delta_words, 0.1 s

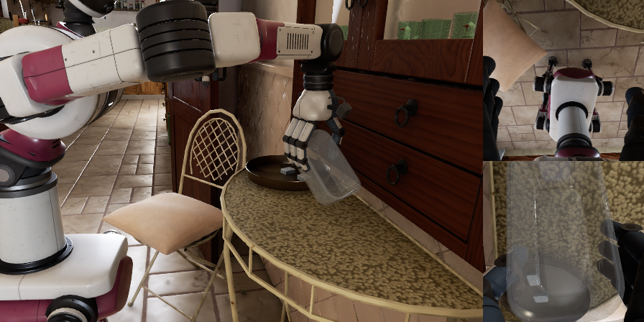R 165 227 761, 6 100 5, -88 8 -48, 72, tips 0 -46 145, 23 44 147, 0 43 147, -23 43 147. L -92 86 1014, 0 100 0, 7 0 -100, 126, tips 0 76 145, 23 -74 147, 0 -74 147, -23 -74 147. Camera 1121, 1 30 95, 100 -2 0

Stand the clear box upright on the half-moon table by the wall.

R right 12 down 18 near 30 tipnear 9 ccw 1 tipright 4 close 15t500509500i500492500m500493500r500494500 L right 0
